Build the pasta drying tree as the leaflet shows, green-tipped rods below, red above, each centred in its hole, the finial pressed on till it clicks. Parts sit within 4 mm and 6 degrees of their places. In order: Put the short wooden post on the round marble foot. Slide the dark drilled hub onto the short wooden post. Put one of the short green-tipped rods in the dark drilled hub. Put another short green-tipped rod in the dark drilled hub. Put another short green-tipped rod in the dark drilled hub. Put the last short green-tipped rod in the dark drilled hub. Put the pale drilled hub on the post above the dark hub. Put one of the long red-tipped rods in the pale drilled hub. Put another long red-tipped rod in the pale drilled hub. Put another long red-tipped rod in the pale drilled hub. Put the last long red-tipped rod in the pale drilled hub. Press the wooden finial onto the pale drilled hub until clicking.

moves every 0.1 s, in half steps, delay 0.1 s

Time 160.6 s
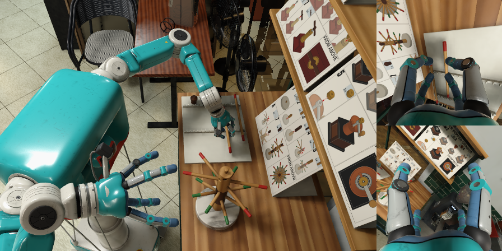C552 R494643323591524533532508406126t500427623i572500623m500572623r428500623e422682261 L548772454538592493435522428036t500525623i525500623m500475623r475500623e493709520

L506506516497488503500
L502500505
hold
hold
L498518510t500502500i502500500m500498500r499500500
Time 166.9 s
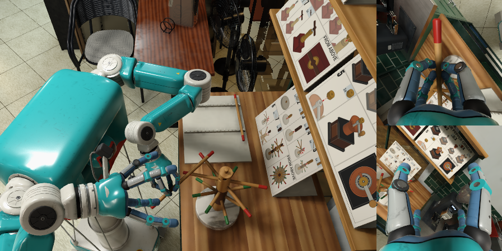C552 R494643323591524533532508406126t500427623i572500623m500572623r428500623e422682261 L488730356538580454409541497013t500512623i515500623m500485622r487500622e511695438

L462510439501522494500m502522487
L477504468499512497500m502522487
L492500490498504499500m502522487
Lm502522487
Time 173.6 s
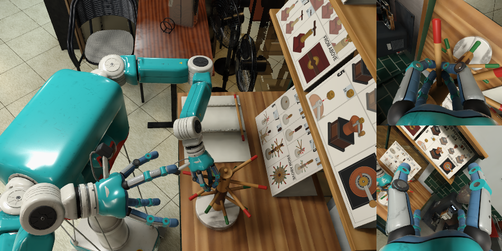C552 R494643323591524533532508406126t500427623i572500623m500572623r428500623e422682261 L524737372536579450411545508016t500513623i517500624m500484623r486500623e515702470

Lt500502499i502500499m500498499r498500499
Lt500503499i503500499m500497499r497500499
Lt500510500i508500500m500492500r492500500
Lt500512500i510500500m500489500r488500501
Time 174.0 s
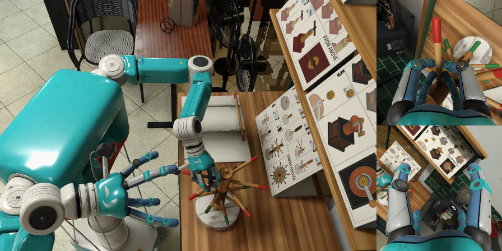C552 R494643323591524533532508406126t500427623i572500623m500572623r428500623e422682261 L524737372536579450411545508024t500518623i520500623m500481623r482500622e515702470

Lt500508500i507500500m500494500r491500501
Lt500503500i501500500m500498500r496500501
hold
Lt500499500r501500500
Lr501500500
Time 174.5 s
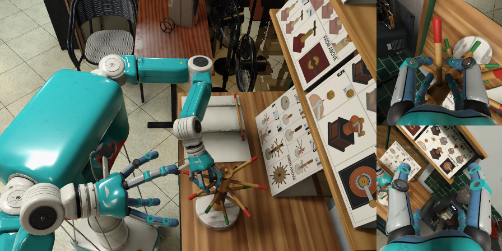C552 R494643323591524533532508406126t500427623i572500623m500572623r428500623e422682261 L524737372536579450411545508037t500525623i525500623m500475623r474500623e515702470

L488490501
L471474502
L456464504500502500500
L450464508501504498500
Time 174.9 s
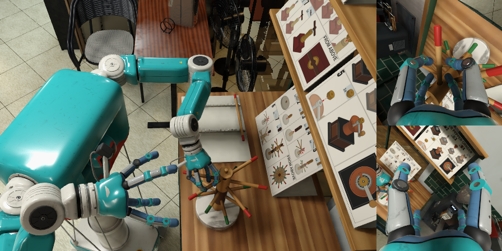C552 R494643323591524533532508406126t500427623i572500623m500572623r428500623e422682261 L519733373535579450411545509036t500525623i525500623m500475623r475500623e515699470

L467472529506510492500
L500484564510518483500e492474562
L524494592514524480500
L533502603518526480500
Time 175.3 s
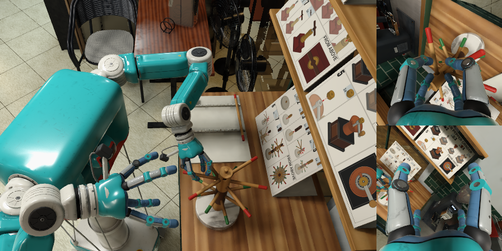C552 R494643323591524533532508406126t500427623i572500623m500572623r428500623e422682261 L518730385538578451418553522036t500525623i525500623m500475623r475500623e514695481

L533506603521528479500
L534512601522528479500
L534516599522526481500
L534520599523524482500
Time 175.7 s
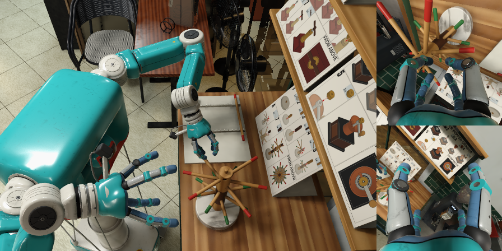C552 R494643323591524533532508406126t500427623i572500623m500572623r428500623e422682261 L527733409541580455436560548036t500525623i525500623m500475623r475500623e505692503

L533522598525526483500
L532524595526526486500e446482570
L533526596526526486500e446482561
L532530595528526486500e451488550
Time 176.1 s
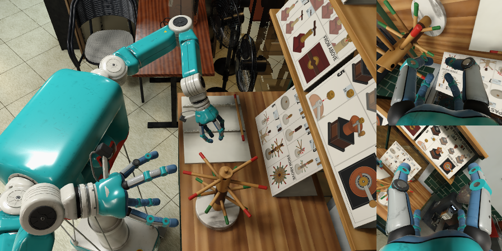C552 R493643323591524533532508406126t500427623i572500623m500572623r428500623e422682261 L533738427542582462451556567036t500525623i525500623m500475623r475500623e494689518

L532532594529526489500e455490541
L531532591528526491500e458490534
L530532588527526493500
L529532587527526493500
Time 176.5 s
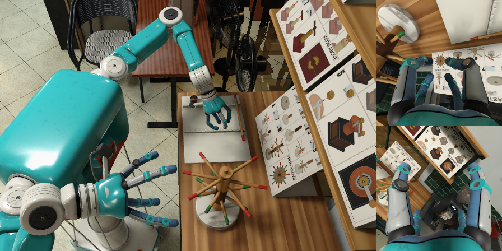C552 R494643323591524533532508406126t500427623i572500623m500572623r428500623e422682261 L541746447542586471470543585036t500525623i525500623m500475623r475500623e485687526

L529534587527528493500
L529534586528530495500
L528532583528530497500
L527534580527528499500
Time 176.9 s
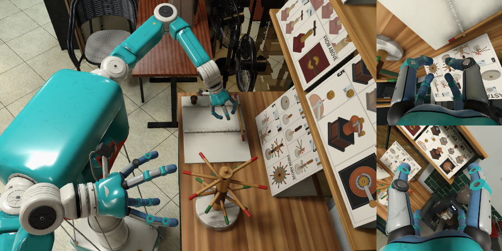C552 R493643323591524533532508406126t500427623i572500623m500572623r428500623e422682261 L547754466540589480491526596036t500525623i525500623m500475623r475500623e480687530

L527532580526530501500
L526532580526530501500
L526530580523532502500
L525530577523532504500
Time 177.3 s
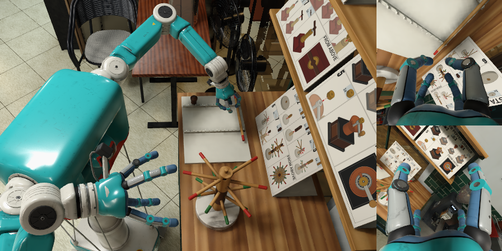C552 R493643323591524533532508406126t500427623i572500623m500572623r428500623e422682261 L553761483536592488513508599036t500525623i525500623m500475623r475500623e479689531

L525528575523532504500
L524528572524532506500
L523524570521534507500e515508491
L522524569518534508500
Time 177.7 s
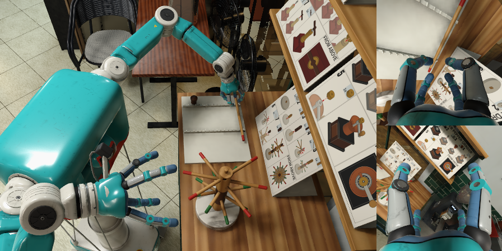C552 R493643323591524533532508406126t500427623i572500623m500572623r428500623e422682261 L559768499530595495536494593036t500525623i525500623m500475623r475500623e481691530

L523520570518534508500
L521522566517534510500
L519516559514532508500
L515512549510528507500
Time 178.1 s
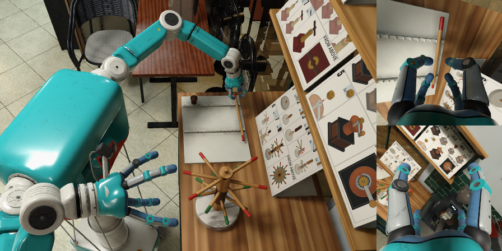C552 R494643323591524533532508406126t500427623i572500623m500572623r428500623e422682261 L564773513523597500558486580036t500525623i525500623m500475623r475500623e485695528

L509508533508518506500
L504502515
L501498503
hold
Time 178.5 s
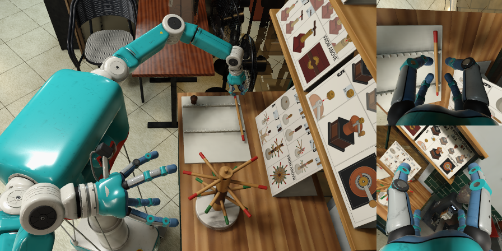C552 R494643323591524533532508406126t500427623i572500623m500572623r428500623e422682261 L565774517520598502565485575036t500525623i525500623m500475623r475500623e487697526

hold
L500518491t500499500i498500500m500502500r502500500
L500540480t500494498i490500497m500509497r510500497
L502560470t500498499i497500499m500503499r503500499
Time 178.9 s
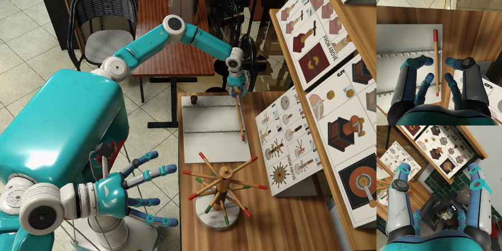C552 R493643323591524533532508406126t500427623i572500623m500572623r428500623e422682261 L565780514520598502565485575029t500521622i520500622m500479622r480500622e488699525

L503566469499500497500t500493497i490500496m500510496r510500496
L504562476t500502502i504500502m500497502r497500502
L506550487r496500502
L507540494t500504502
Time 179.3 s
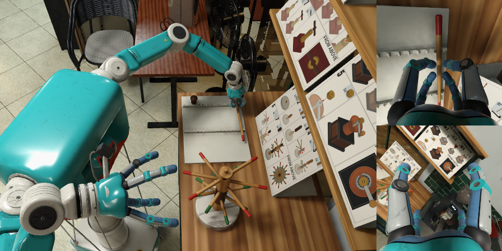C552 R493643323591524533532508406126t500427623i572500623m500572623r428500623e422682261 L566792510521598501565485575028t500522623i520500622m500480622r480500622e491707522

L505532498
L503518499i501500500
hold
hold
